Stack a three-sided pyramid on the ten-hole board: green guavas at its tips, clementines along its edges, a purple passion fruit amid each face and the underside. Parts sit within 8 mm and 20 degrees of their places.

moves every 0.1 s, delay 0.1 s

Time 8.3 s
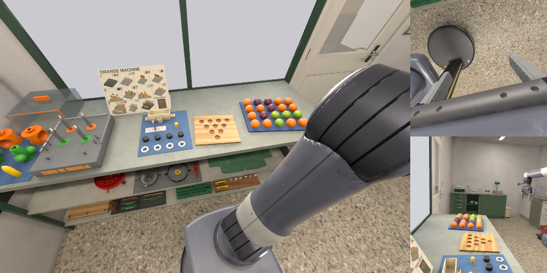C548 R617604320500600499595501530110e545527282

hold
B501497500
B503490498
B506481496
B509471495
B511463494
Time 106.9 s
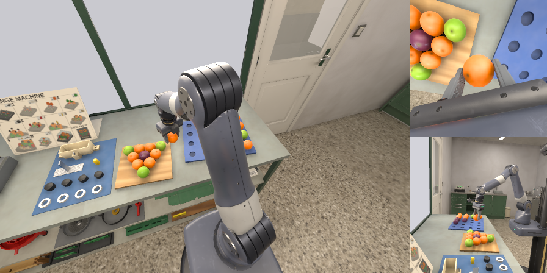C548 R457643375494600506572500570053e501539312

R447495495
R447495496500501500500
R447496496
R447496495500501501500
R449498495
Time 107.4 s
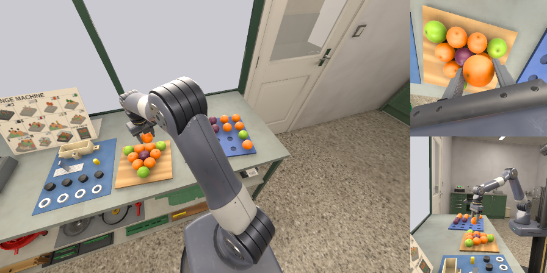C548 R427641373495600506573500568053e485548315

R454500496500501501500
R466503497
R481504498
R493502499
hold
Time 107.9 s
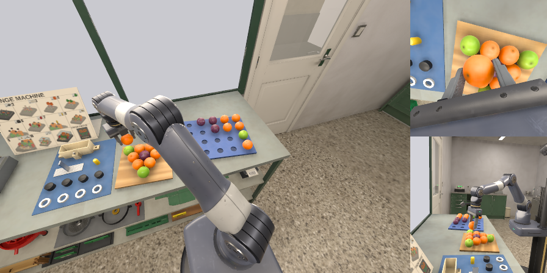C548 R405642371494600506574500567053e473560317

hold
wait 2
R502499500
R503498500
hold
hold
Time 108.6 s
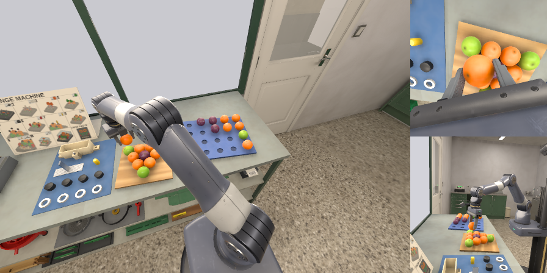C548 R405642372494600506574500567053e472560317

hold
R501508499
R501517499
R501525499
R502527499501501500500
R502523499
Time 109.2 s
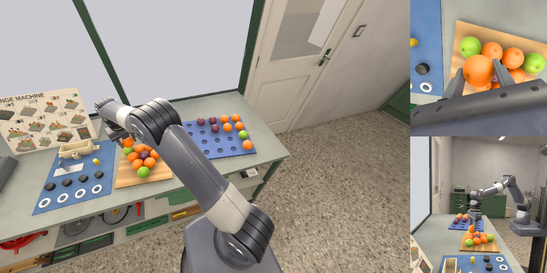C548 R405649372494600506574500567053e471562318

R501515499500500500500
R501508500
R501504500500500500513
hold
hold
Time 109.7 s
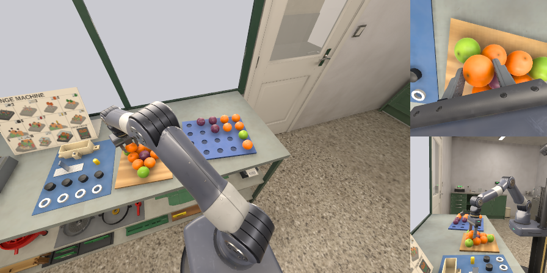C548 R405658372494600507574500567055e469565319

hold
hold
hold
R502492499
R503484499
R508475501
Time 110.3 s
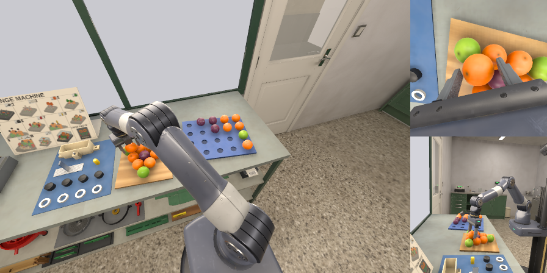C548 R405657371494600507574500567066e470564319

R515470506500500500504
R528476515500499500500
R538486523
R543494528
R544499529500499500500
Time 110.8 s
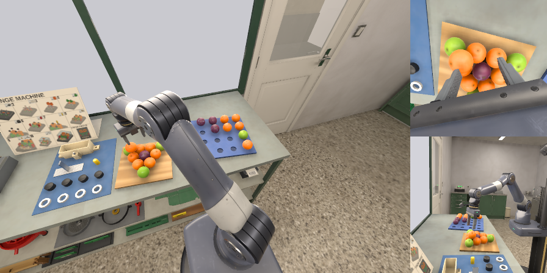C548 R416645378494600507574500568070e478557320

R544502528
R544503529
R544504529
R544504529501499500500
R543504528
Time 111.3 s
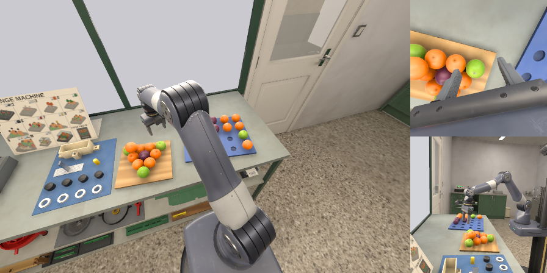C548 R440647394494600506573500568070e489555327

R543503529500499499500
R543503529
R544504529
R543504528500499500500
R544504529
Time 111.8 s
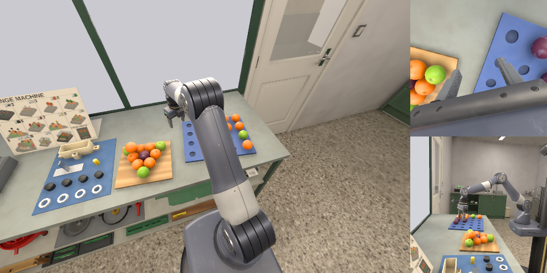C548 R463649410494600506572500569070e499557336

R543505528
R543505528501499500500
R541506527
R537507524
R526508517
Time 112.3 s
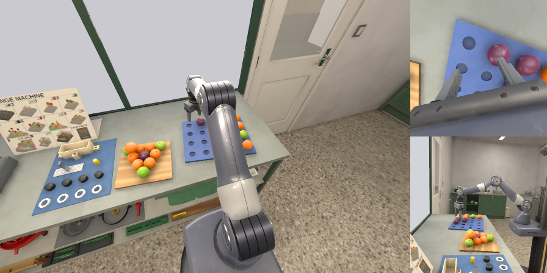C548 R486652426494600506571500571070e509565345

R514507509
R506504503
hold
hold
hold
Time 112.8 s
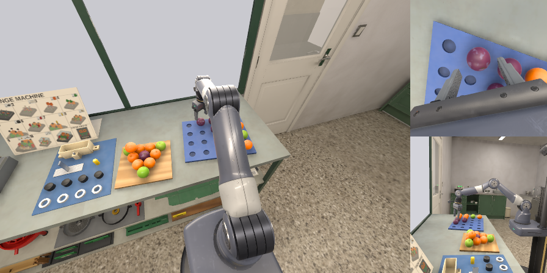C548 R494656431494600506571500571070e513569349

hold
R500499499
R499499499
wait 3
R500508499500500500496
R500517499
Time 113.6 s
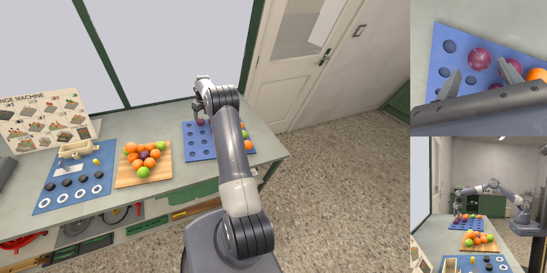C548 R494656431494600506571500571070e513569349

R500526500
R500530501500499500496
R499524501
R499514500500500500496
R500506499
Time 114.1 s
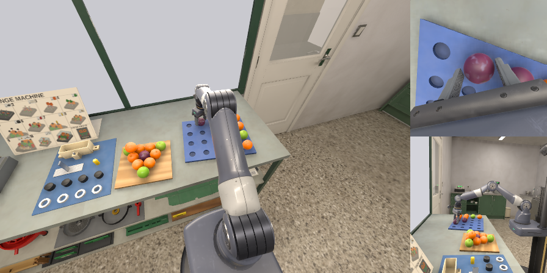C548 R493669432494600506570500571062e512575352

R501501499500500500496
hold
R500499499500500500496
hold
R500499499500500501496
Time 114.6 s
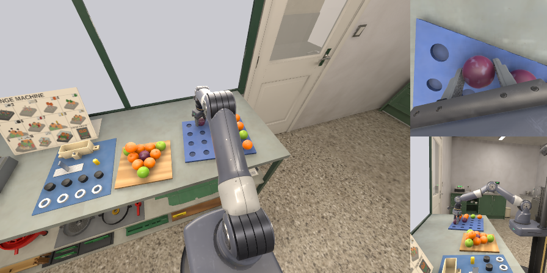C548 R493670432494600506570500571055e512576353

hold
R501499500501500500496
hold
hold
R501492499
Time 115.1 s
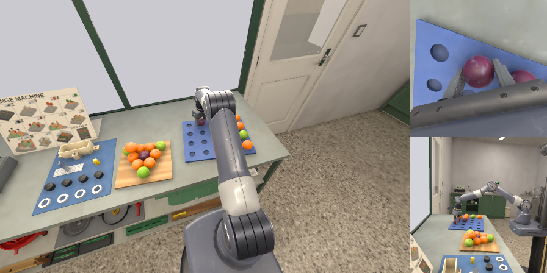C548 R493670432494600506570500571053e512576352

R500483499500500500506
R497470496
R492461493500499500500
R483459485500497500500
R473465477499496500500
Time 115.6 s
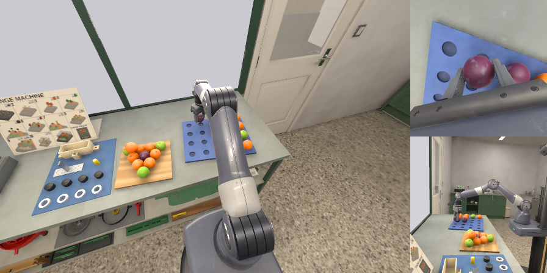C548 R491659430494600506570500572053e511570349

R465475472499496500500
R462484469500495500500
R460489468500495500500
R459492467500495500500
R459494467500494500500
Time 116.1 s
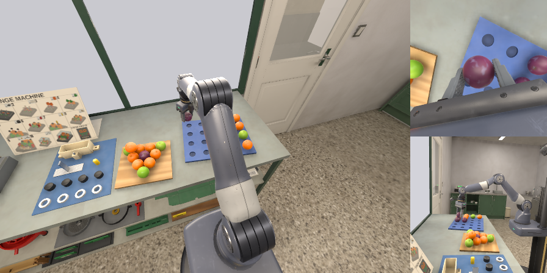C548 R472646416494600506563500577053e504558338

R460493467500494501500
R460493467499495501500
R459493467499495500500
R460494468500495500500
R459493467500495501500
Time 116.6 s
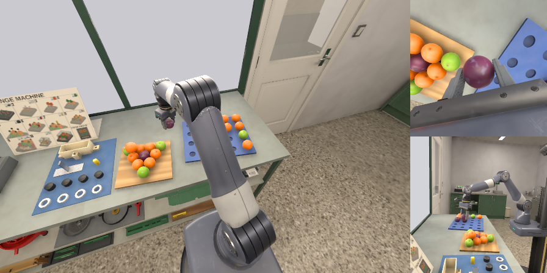C548 R450643398493600504555500584053e494553328

R459494466500494501500
R461495467500494500500
R462496469500495500500
R465498472499496501500
R475502479499497501500
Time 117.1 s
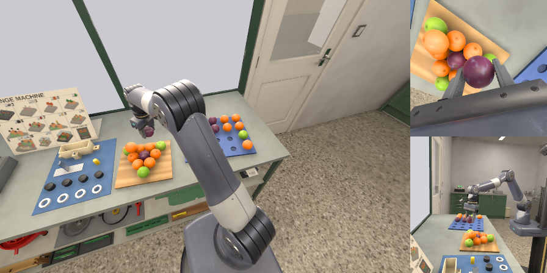C548 R427641381493600504546500589053e485552320

R487504488500498500500
R495502495
hold
hold
hold
hold
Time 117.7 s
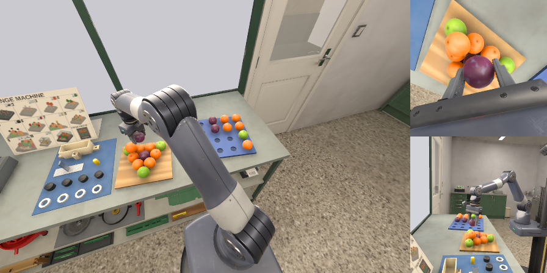C548 R419642375493600503543500590053e481553318

R502499500
R503499500
hold
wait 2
R501507499500499501500
R501517498
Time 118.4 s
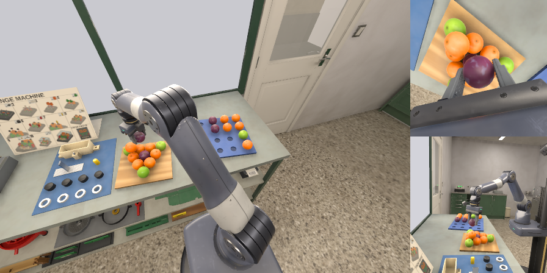C548 R420642375493600503543500590053e481553318

R501526498
R501529498
R501524499
R501516499
R501508500
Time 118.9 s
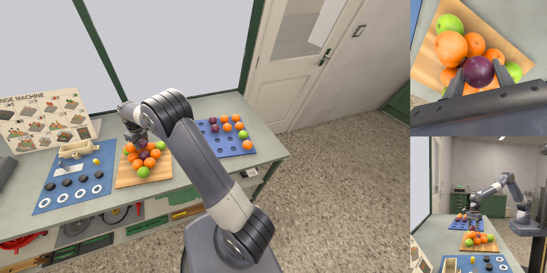C548 R420655374492600503542501591053e478557320

R501503500501499500513
hold
R502499499500500500500
hold
hold
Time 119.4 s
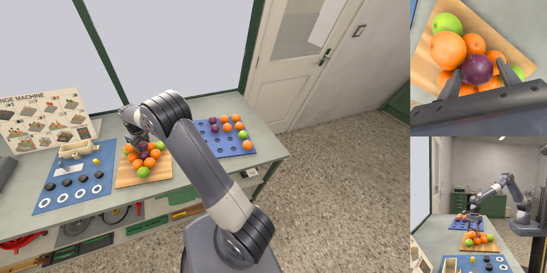C548 R419658374492600504542500591066e478558321

R501499499
hold
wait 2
R502492499
R504484500
R511474502
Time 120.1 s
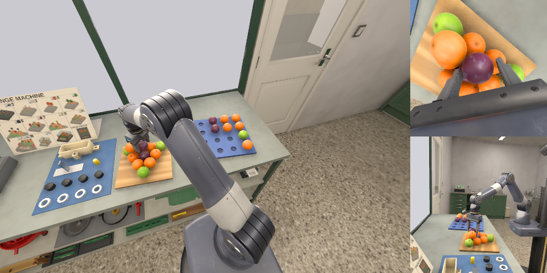C548 R420655374492600504542500591066e479556320

R520469505500501500504
R534475510500503500500
R546486515500504500500
R551496518500504500500
R551500519500503500500
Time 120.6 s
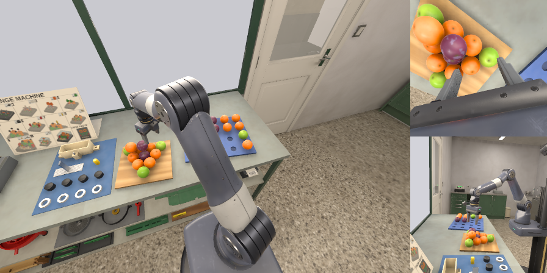C548 R436645380492600504546500589070e488549319

R551503519500503500500
R550504519500504500500
R550504519500504500500
R551504519500504499500
R551503519501504499500
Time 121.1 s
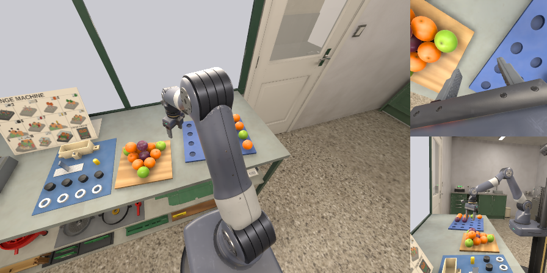C548 R464647391492600504552501585070e501545323

R552504520501504500500
R551504519500504500500
R551504519500504499500
R550503519500503499500
R550504519500503500500
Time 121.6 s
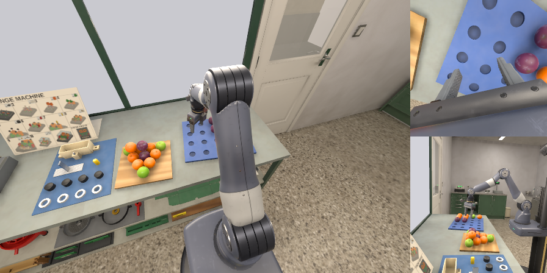C548 R492650402492600505558500581070e513546328

R550504518500504500500
R551504519500504500500
R550505519500504499500
R550505519501504499500
R548506518501503500500
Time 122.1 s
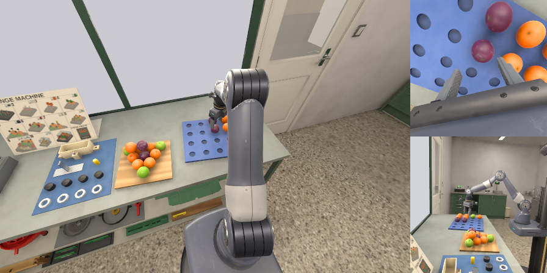C548 R519652412493600505564501577070e525550335

R542507516500503500500
R530508511
R518508506501502499500
R508504502
R502500500500500500500
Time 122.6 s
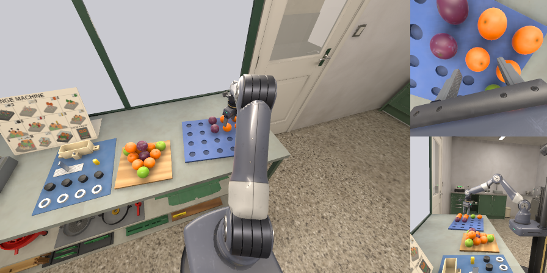C548 R536657419493600506567500574070e533557341

hold
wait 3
R499499499
R498499498
hold
hold
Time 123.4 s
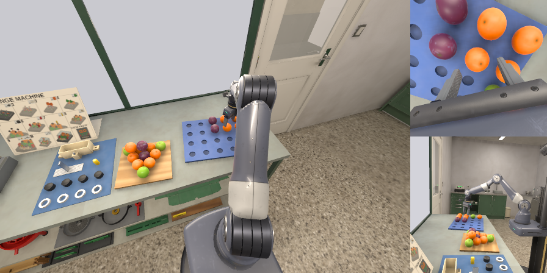C548 R536657419493600505567501574070e534557342

hold
R500507499500500500496
R498516498
R497524498500500499496
R498526499501500499496
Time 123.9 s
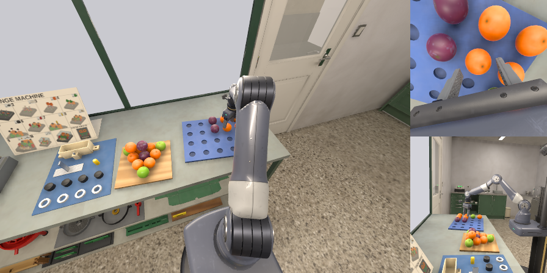C548 R535662419493600505567500574064e533558343

R499520500
R500513500500500500496
R500505499
R500501499500500500496
hold
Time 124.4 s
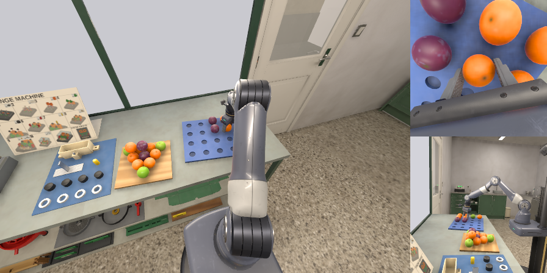C548 R535670419494600506567500574056e533563346

R500499499500500500496
hold
R500499499500500500496
hold
R500499499501500500506
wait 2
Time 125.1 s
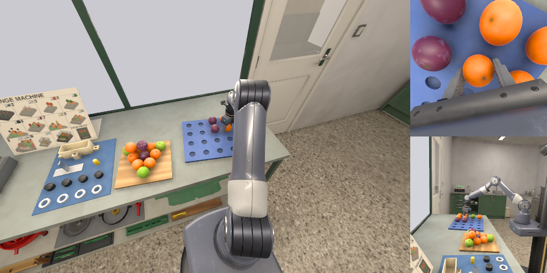C548 R535670419494600506567499574054e533563346

R501492499
R500482499
R496469497
R489459495
R476459489499498501500
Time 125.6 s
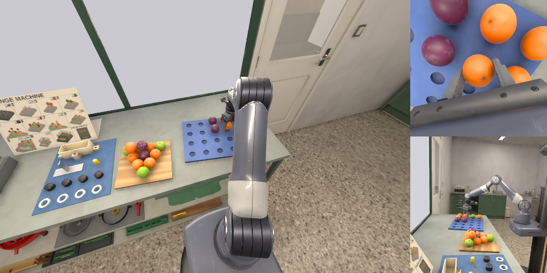C548 R534663418494600507567499574053e532559343

R464467484499497501500
R456477481500497500500
R452485480500496500500
R451491479500496500500
R451494479500496501500
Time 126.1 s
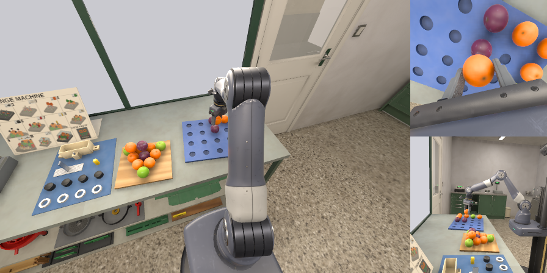C548 R514647411494600506563500578053e523548333

R450494478500496501500
R451494479500497501500
R450495479500497500500
R451495479500496500500
R450494478499496501500
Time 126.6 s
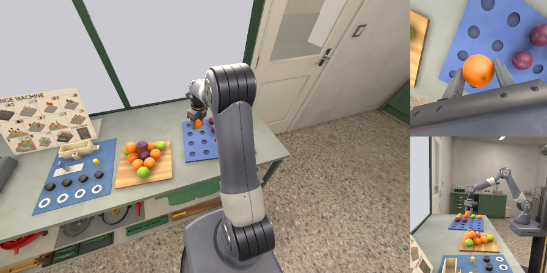C548 R487644399493600506558499582053e512544325

R451494479499496501500
R452494480500496501500
R451494479500496501500
R451494479500496500500
R451496479500496500500
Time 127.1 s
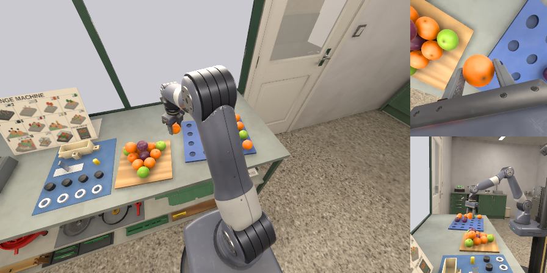C548 R459642388492600504551500586053e501544320

R453498480500497501500
R458499482500497501500
R470501486
R483504492500498501500
R494503497500499501500
